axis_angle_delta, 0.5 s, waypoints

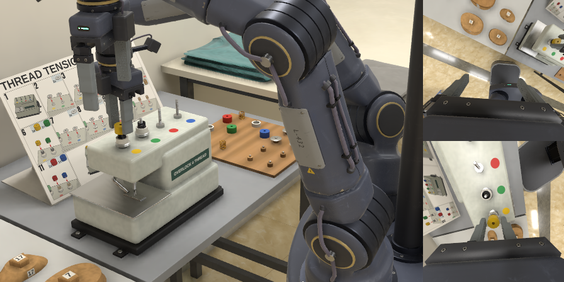R 535 -41 240, 0 0 -100, -86 51 0, 33. L 424 223 430, 0 0 -100, 0 -100 0, 110. Base. Camera -12 1118 808, 27 -86 -43, -96 -28 -3

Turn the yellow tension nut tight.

right position: -0.1 0.0 0.0; rotation: 0.00 0.00 1.00 62.9
left position: 0.0 0.0 0.0; rotation: 0.66 -0.75 -0.01 0.1
base: 0.0 0.0 0.0
